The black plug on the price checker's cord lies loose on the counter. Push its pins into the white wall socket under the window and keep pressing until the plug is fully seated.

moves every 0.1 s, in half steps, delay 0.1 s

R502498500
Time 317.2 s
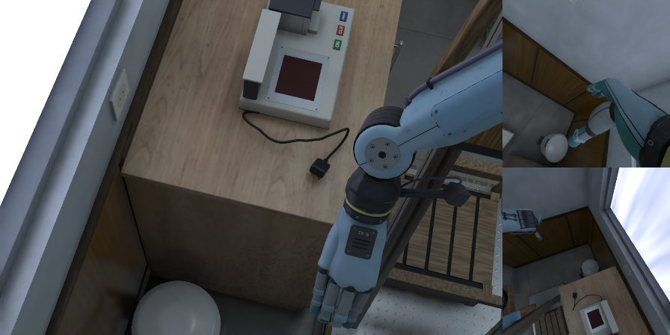C565 R547727316500600500477500403096t515488623i521606624m504606625r487607622l472604602e625620363

hold
Ri501500500r500489501l500498501
Ri502500500m501500500r500458494l502476507
Rm502500500r502436467l506446496
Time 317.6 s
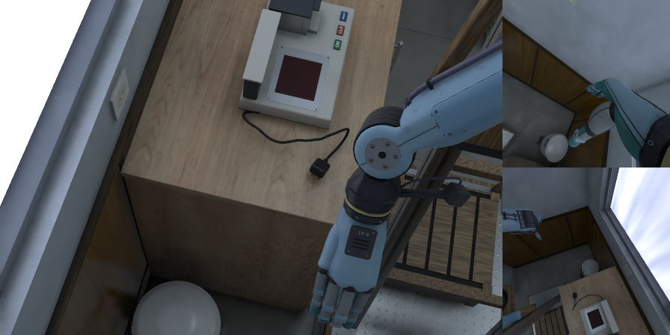C565 R547727316500600500477500403096t515488623i521606624m504606625r487605622l472604603e625620363

Rm502500500r503448447l507438468
Ri501500500r502475456l504461454
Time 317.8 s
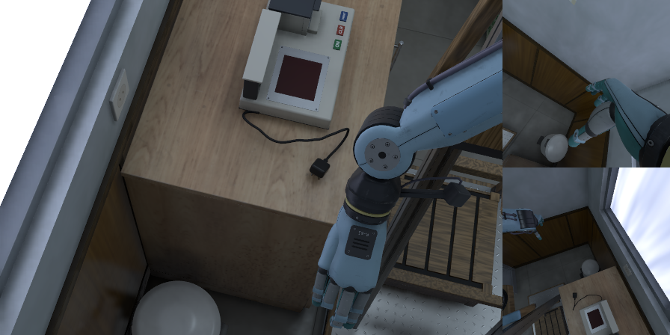C565 R547727316500600500477500403096t515488623i523605624m505606625r488564615l474578609e625620363

Rl502488462
Rl500500484
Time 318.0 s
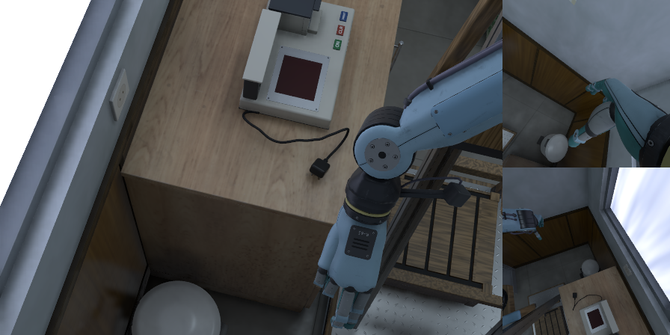C565 R547727316500600500477500403096t515488623i523606624m506606625r490539575l478538577e625620363

Ri500498501r500501495l501501494
R499506510502504500500t500504501i500493501m500496500
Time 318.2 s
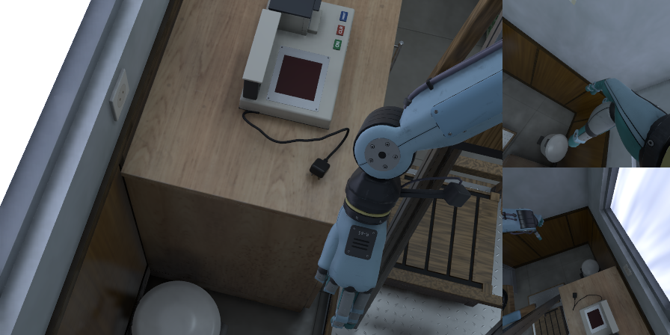C565 R547727316500600500477500403096t515488623i524605624m506606625r490539571l479539562e625620363

R493518520506510498500t500507501i500490501m500493500
R484534539510518495500t500510501i500489500m500490500
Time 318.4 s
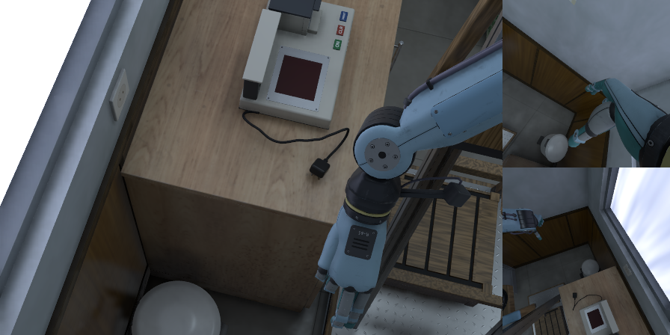C565 R547727316500600500476500403096t515488623i524603625m506606625r490540567l479539560e625620363

R475550555514526493500i500496500m500489500
R468568576520536491500t500505500i500496500m500495500
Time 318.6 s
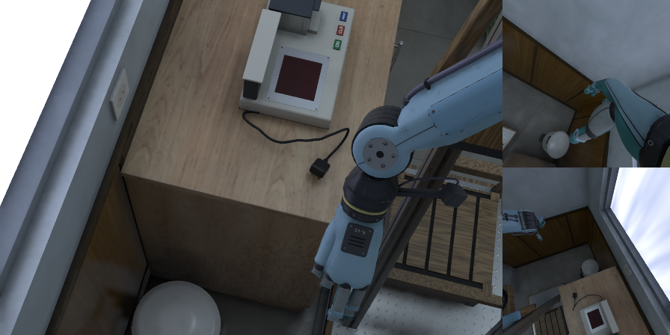C565 R546729318501600502472503404088t515495624i524595626m506600625r490540567l479539559e624620363

R463582594524546491500t500505500m500495500
R462592610528552490500t500508501i500496500r500500499
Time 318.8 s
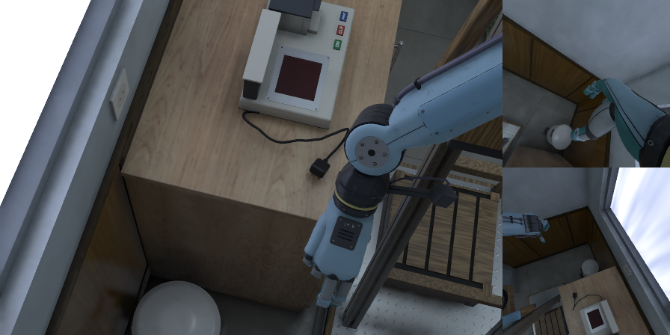C565 R543734324504600507465508407080t515498624i524593626m506594625r490540567l479539559e621621363

R463596620530556490500t501528499i499487500m500487499r500500497l500500498
R465598626530558492500t500502500i501500500m500499500r500500499l500499500
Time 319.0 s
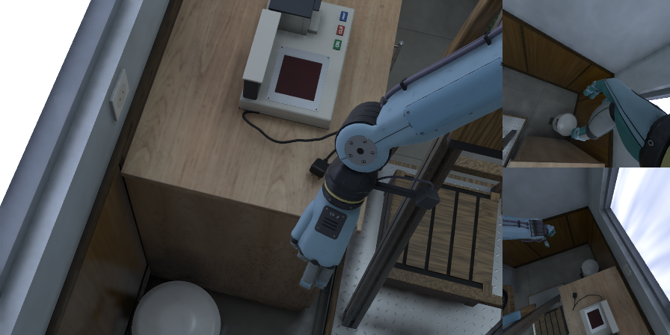C565 R540741332509599513452515413075t515502624i523591626m506592625r490540566l479539559e616622362

R469600630528558496500t500495499i500503500
R475598634528558498500r500500501l500500501
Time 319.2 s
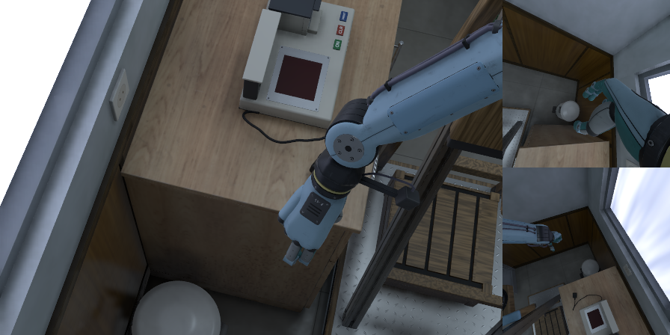C565 R538749343514597519440523424053t516517625i523584626m506585625r490540565l479539558e610624361

R480598637526556503500
R486596639526556505500
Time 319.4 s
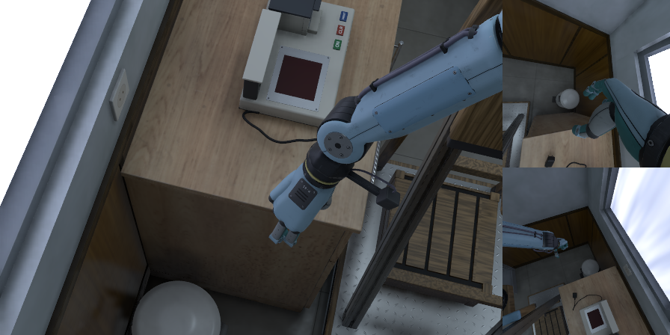C565 R535757353519596523429529436070t515505624i523590626m506590625r490540566l479539559e604626360

R490594641525556509500t500499500
R498590638523556511500
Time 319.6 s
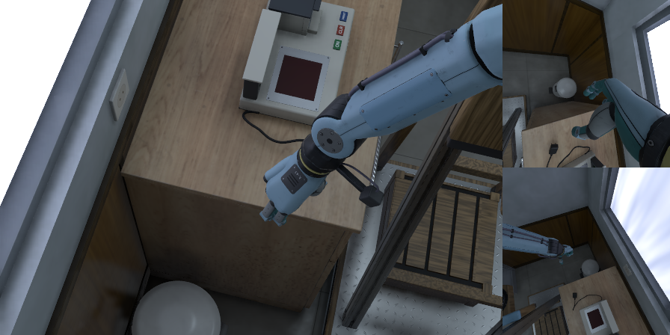C565 R534765364522594527420533450072t515504624i523591626m506591625r490540566l478539559e598629361

R501586632519552513500
R507584628515550515500e433546620
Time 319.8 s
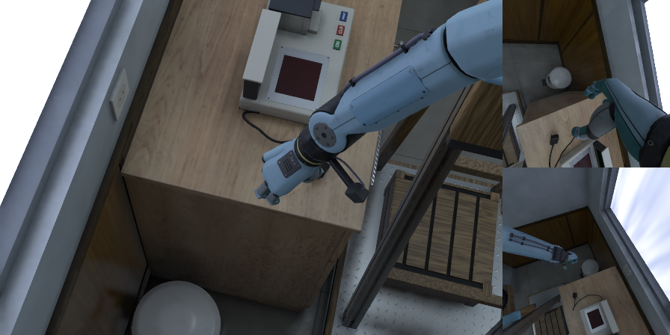C565 R533772375524593529412533465073t515503624i523591626m506591625r490540566l478539559e592633364

R513588627511550519500e438556642
R519594629507552526500e442568655
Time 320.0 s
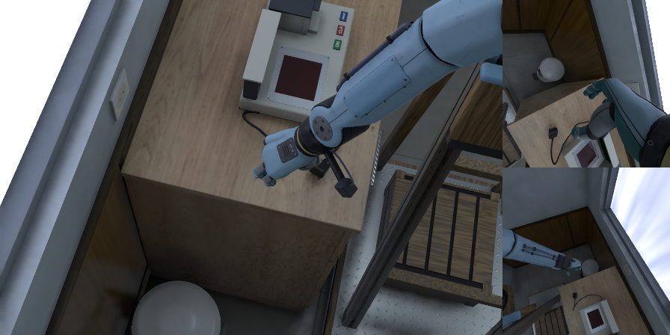C565 R534779386525592530407532480073t515503624i523591626m506591625r490540566l478539559e586636373

R529602627500554532500e445582661
R539604618490556537500e451594657
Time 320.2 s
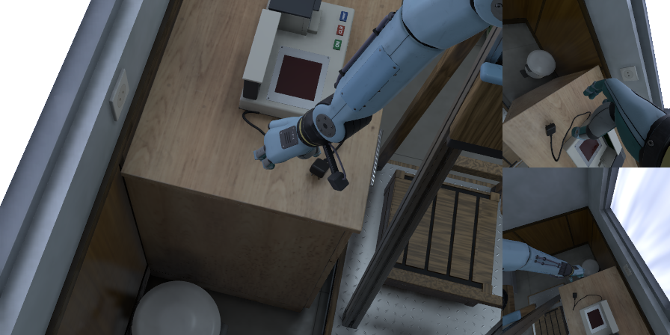C565 R535787396524593529404527494073t515503624i523591626m506591625r490540566l478539559e581641384

R547602598478554539500e460600650
R556594573468550540500e472602642
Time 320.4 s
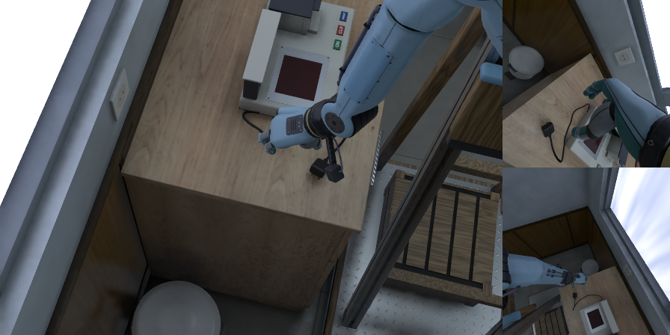C565 R537795406520595525402518509073t515503624i523591626m506591625r490540566l478539559e577648397

R559580545462544536500e480594617
R557566523460538532500e481584585
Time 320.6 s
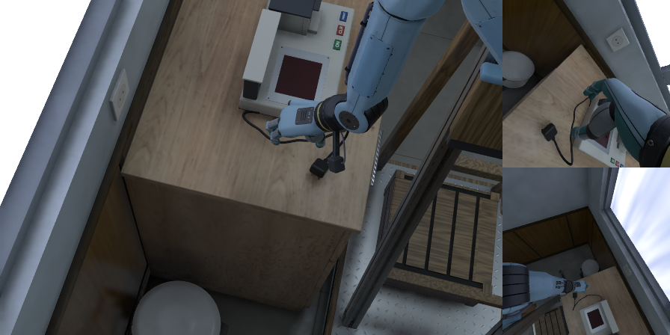C565 R541804413512598516403508522073t515503624i523591626m506591625r490540566l478539559e574656409

R552550507459532526500e479570555
R546538497461526522500e478560535
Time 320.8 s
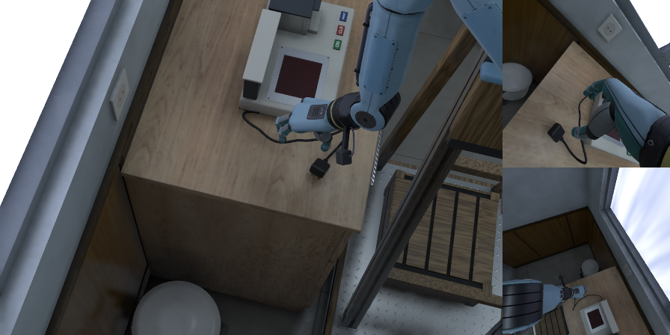C565 R545810415504600504405502532073t515503624i523591626m506591625r490540566l478539559e573663417

R540526494467522518500e479548525
R536520492471518514500e483542519
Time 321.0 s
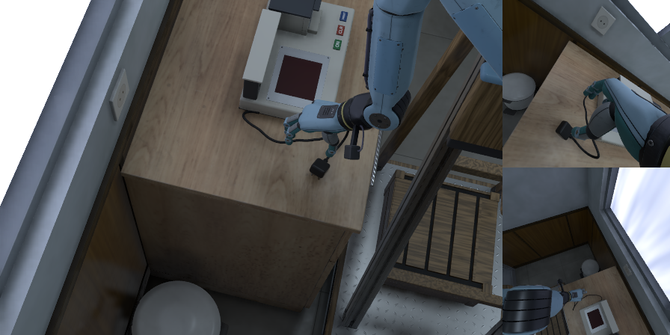C565 R550814414495599491409499541073t515503624i523591626m506591625r490540566l478539559e571670421

R528514492476514509500e489532515
R522510493482510507500e491524511
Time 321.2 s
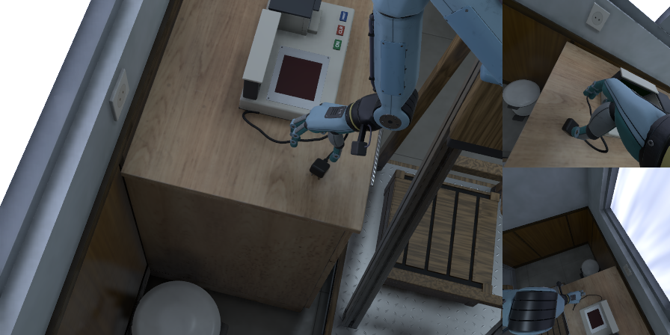C565 R552815414492599485410499545073t515503624i523591626m506591625r490540566l478539559e570672422

Re494514504
hold
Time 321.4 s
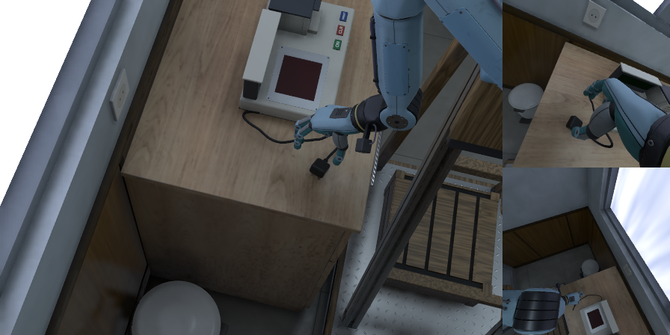C565 R553816413489597479412500548073t515503624i523591626m506591625r490540566l478539559e569675423

hold
hold
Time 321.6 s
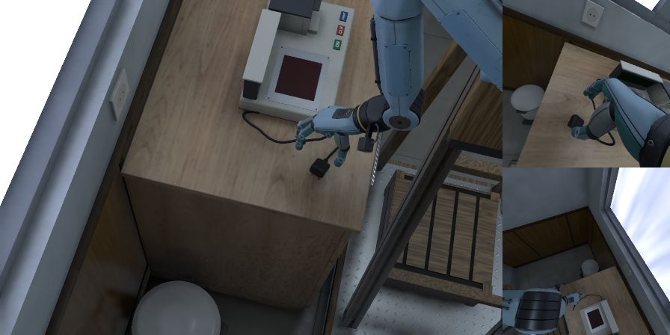C565 R554816412488597478413500548073t515503624i523591626m506591625r490540566l478539559e569675423

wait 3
R504496500
hold
hold
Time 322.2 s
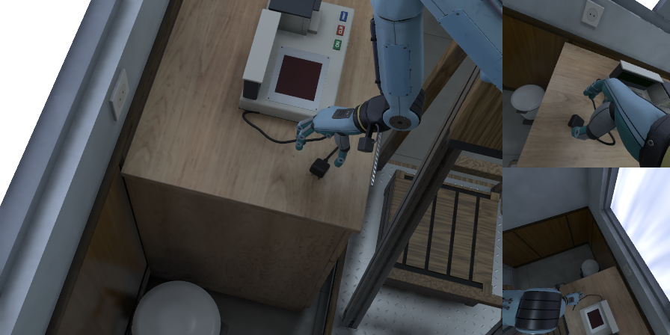C565 R554816412488597478413500548073t515503624i523591626m506591625r490540566l478539559e569675423

hold
R506512500500504500500t500502500m500499500e479518487
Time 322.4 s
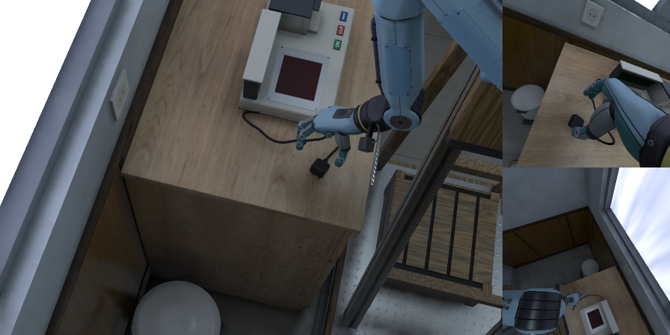C565 R554816412488597478412500548073t515503624i523591626m506591625r490540566l478539559e569675423

R510528497502508498500t500505500i500497500m500496500e458538470
R512546495502510498500t500506500i500494500m500492500e437560455
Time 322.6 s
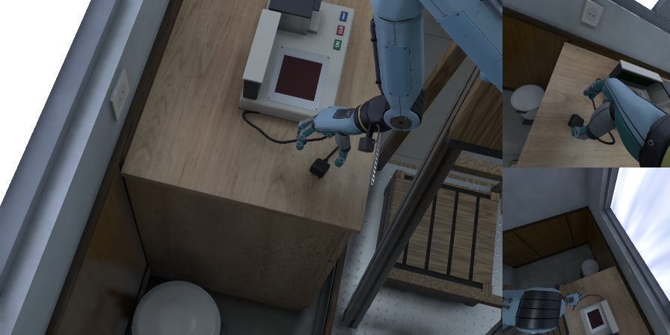C565 R554817412488597478413500549072t515504624i523591626m506591625r490540566l478539559e569675423

R512558493504512498500t500506500i500491500m500495500e429572448
R510564493504510498500t500505500i500496500m500495500e431584444
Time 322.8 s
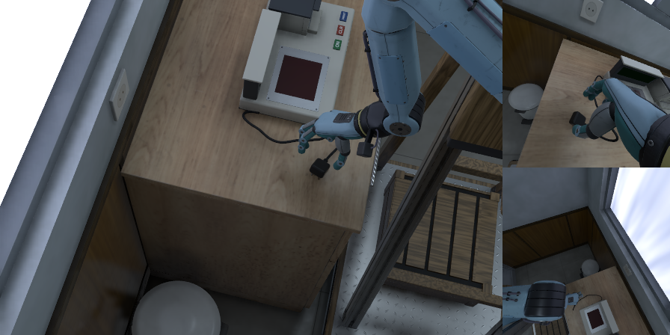C565 R555821412488597479414501552063t515508624i523587626m506586625r490540566l478539559e564679420

R506564492t500505500i500496500m500496500e435584442
R504558498t500506500e445578447
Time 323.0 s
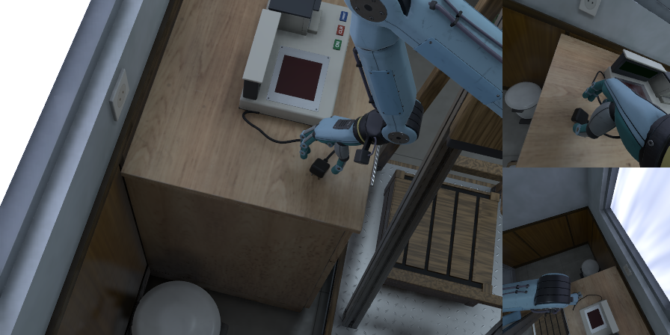C565 R556826412488597480416501554058t515511624i523583626m506584625r490540566l478539559e558685416

R506548506t501524497i500488499m500489498r500501498l501500498e455568452
R511536511t499500500i500498500m500499500r500500501l501500500e466554462
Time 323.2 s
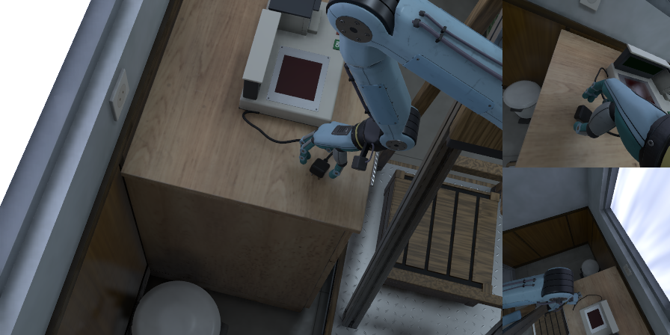C565 R556831411488597481416501555052t515514624i523581626m506581625r490540566l478539559e554692412

R511524513r500500501l500500501e476540473
R509512510t499488501i500505500e487524485
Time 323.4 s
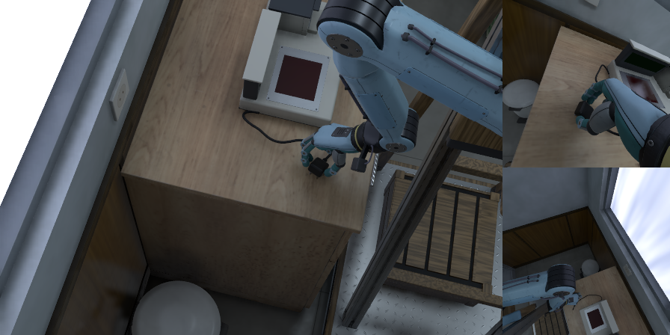C565 R557834412488597481416501555040t515522624i523577625m506577625r490540565l479539559e550697409

hold
hold
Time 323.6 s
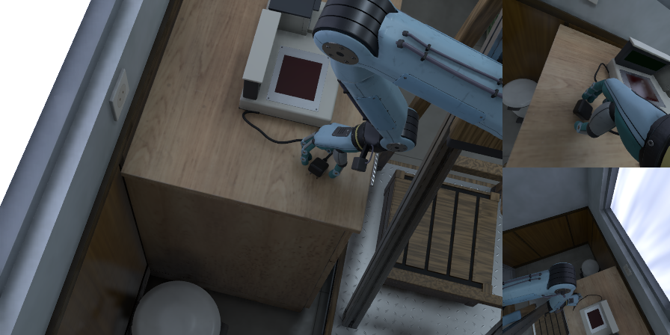C565 R557835413488597481416501555051t514514624i523580625m506580625r490540566l478539560e549699407

hold
Rt500503500i500498500m500498500
Rt500506500i500495500m500495500
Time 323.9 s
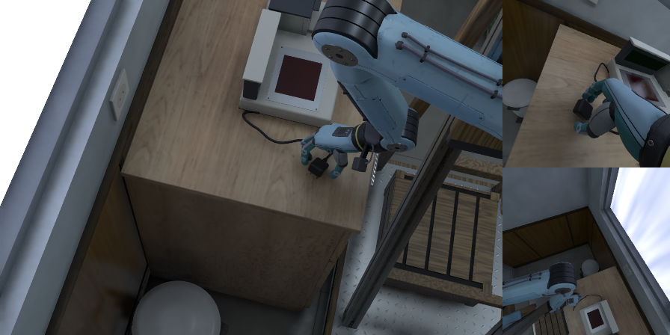C565 R557835413488597481416501555052t515514624i523580625m506580625r490540566l478539560e549700407

hold
Rt500505500i500495500m500495500
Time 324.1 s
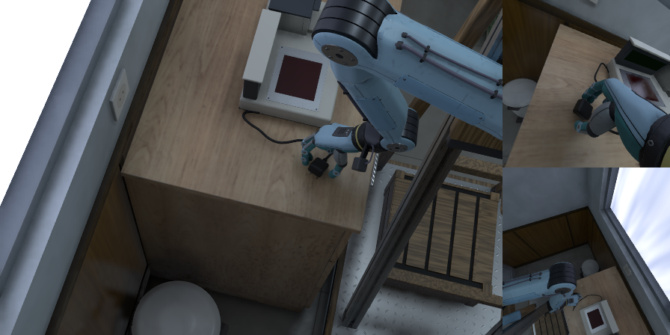C565 R557835413488597481416501555046t515517624i523577625m506577625r490540566l478539560e549700407

Rt500504500i500495500m500495500
Rt500504500i500495500m500495500
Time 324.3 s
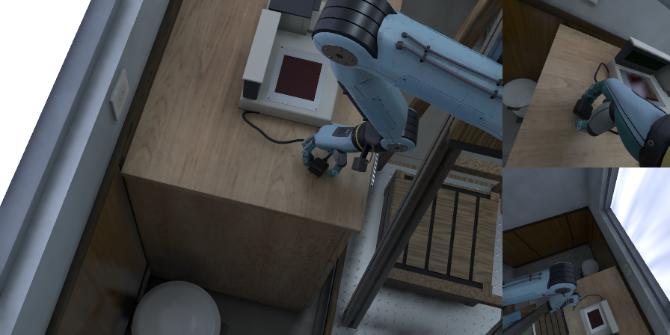C565 R557835413488598481416501555040t515519624i523575625m506574625r490540566l478539560e549700407

Rt500504500i500495500m500495500
Rt500504500i500495500m500495500
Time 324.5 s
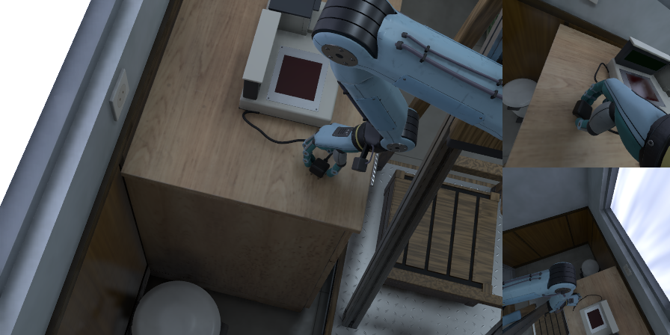C565 R557835413488598481416501555035t515521624i523572625m506571625r490540566l478539560e549700407

Rt500499500i501500500m500499500
Rt501512498i500494499m500494498r500500498l501500499
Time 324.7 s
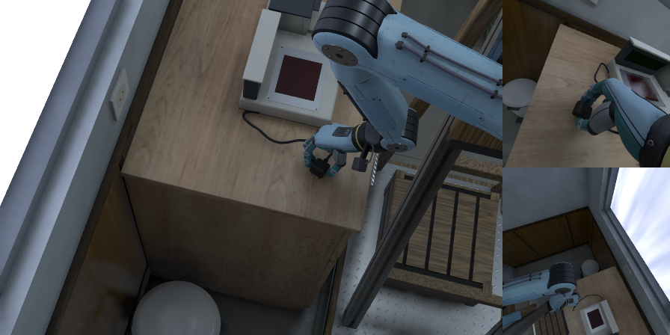C565 R557835413488597481416501555034t515522625i524570626m506570626r490540566l478539560e549700407

Rt502525493i499488497m500488496r500500497l501500497
Rt503533489i498484496m500484494
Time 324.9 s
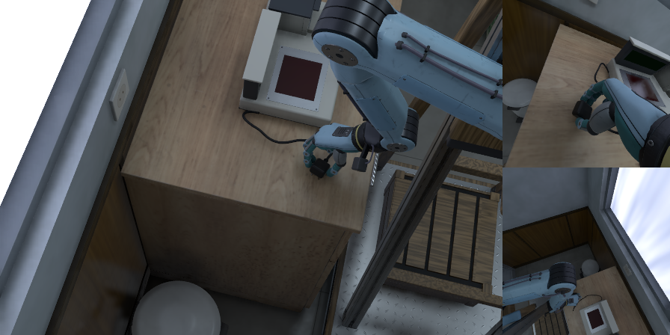C565 R557835413488598481416501555032t515523624i524570625m506570625r490540566l479539559e549700407

R502496500i498484495r500500497l501500497
R504482500498504502500m499484494r500500497l501500498
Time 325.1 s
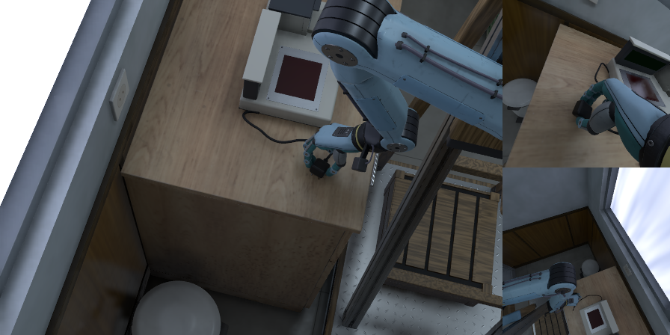C565 R557835413488598481416501555030t515524624i524569625m507569625r490540564l479539557e549700407

R504464502494508504500t503532489i498484495l501500498e506472492
R490446505487518511500m499483494r500500497l500500498e507454488
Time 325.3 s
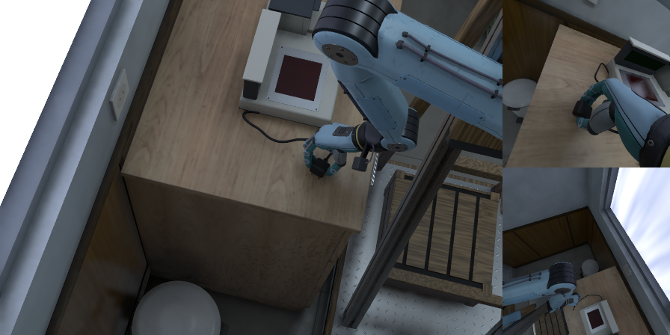C565 R557834413488597481417500555030t515524624i524569625m506569625r490540562l479539556e549699407

R468436510481526517500e514444491
R435438516473538524500r500501497l500500498e513446487
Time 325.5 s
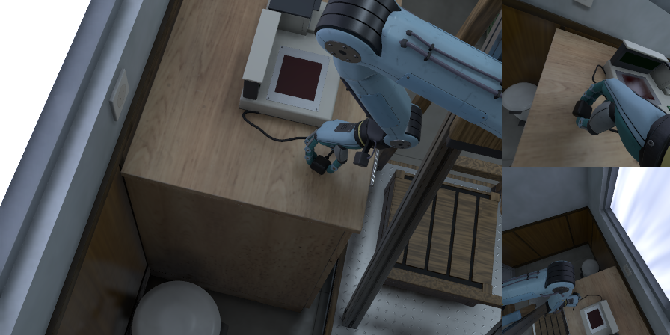C565 R556830413484596478419500559030t514524624i524569625m506569625r490540560l479539555e549696406

R405448523470546530500e516452499
R381456527468550534500i498483495r500501498l500501498e514464501
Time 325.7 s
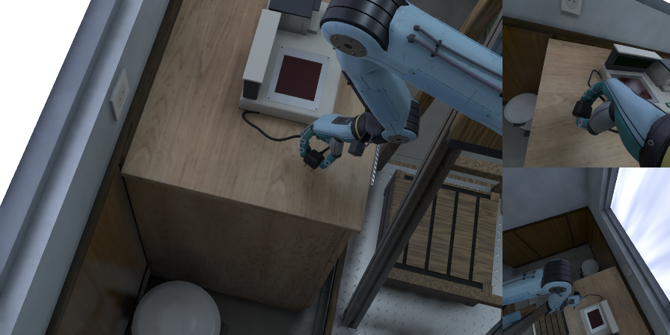C565 R551825415475593473426500567030t514524624i524569625m507569626r490540559l479539553e551692405

R369458529468554538500e505478488
R365458527470554542500e499488482
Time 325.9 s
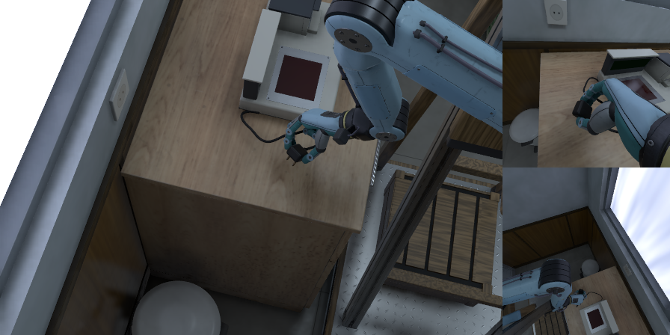C565 R541822417463588470436500577030t514524624i524569625m507569626r490541558l479540552e552689405

R361460526472556546500t504533488r500501499l500501499
R359460526477556547500
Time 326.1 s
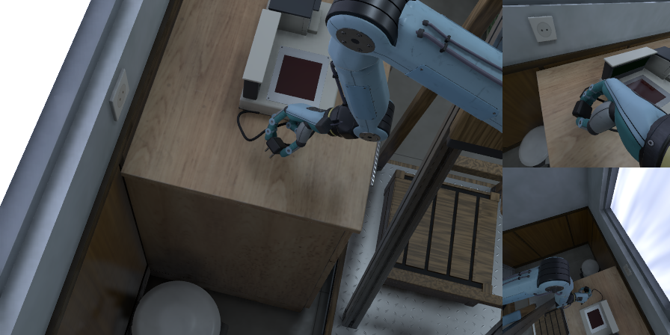C565 R526817420445578470452500588030t514524624i524568625m507569625r490541557l478541552e552687403

R357462526481556549500
R355462526485556551500r499501499l500501499
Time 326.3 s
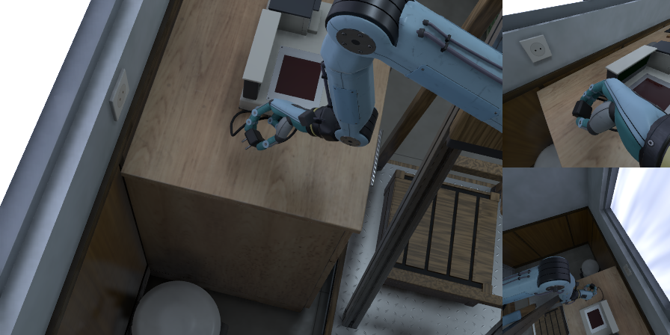C565 R517815422434571474463500593030t514524624i524568625m507569625r490542557l478541551e552687403

R353462524489554551500
R357464522493552548500
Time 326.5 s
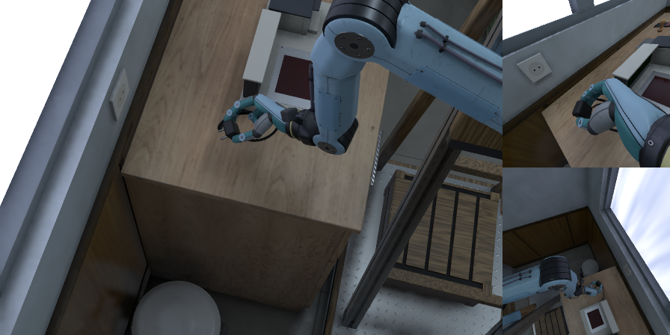C565 R505812424422560482478500597030t514524624i524568625m507569625r490542556l478542551e551689402

R367466519496548544500
R381472517498544540500
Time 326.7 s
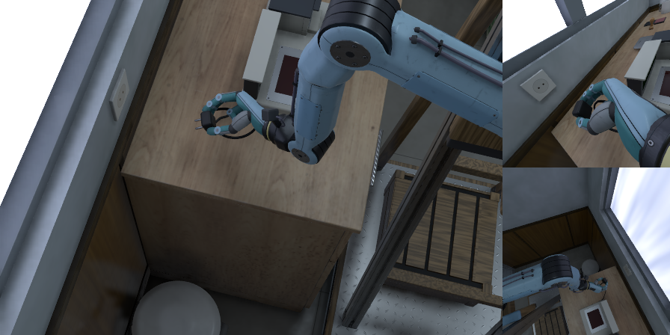C565 R492809427413549493492499600030t514524624i524568625m507569625r490542556l478542551e549691400

R393474516500538536500
R409478513502532530500
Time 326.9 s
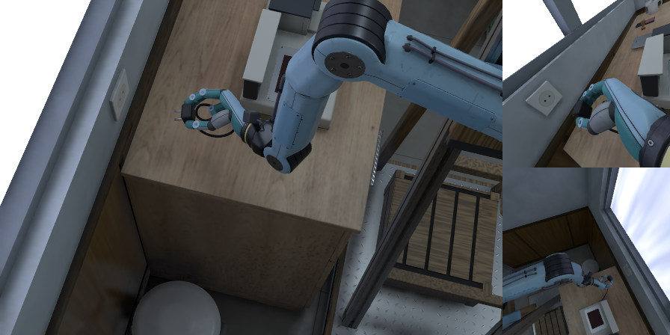C565 R482806429408539504504499600030t514524624i524568625m507569625r490542556l478542551e547695398

R423480512503528526500
R438484509503522520500
